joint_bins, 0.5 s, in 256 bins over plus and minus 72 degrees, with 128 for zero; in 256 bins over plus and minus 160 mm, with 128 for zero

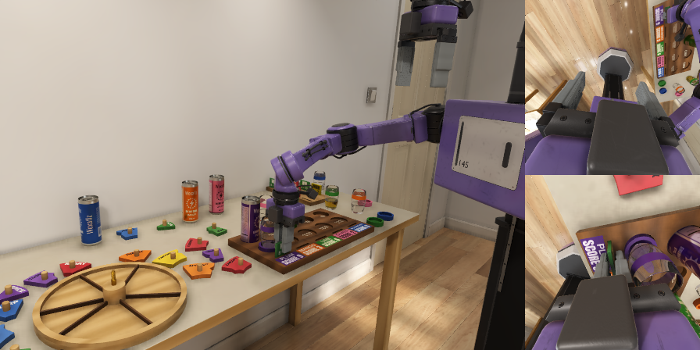R joints 76 27 94 73 -69 -101 48, 585 -134 44, 0 0 -100, 50 -87 0, 15. L joints 151 27 67 87 96 129 -172, 412 102 475, 0 0 -100, 0 -100 0, 94. Torso joints 679. Base. Camera 872 734 466, -24 -94 -25, -97 24 4

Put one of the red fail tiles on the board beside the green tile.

135 130 131 133 137 117 135 41 128 128 128 128 128 128 128 255 128 128 128 128
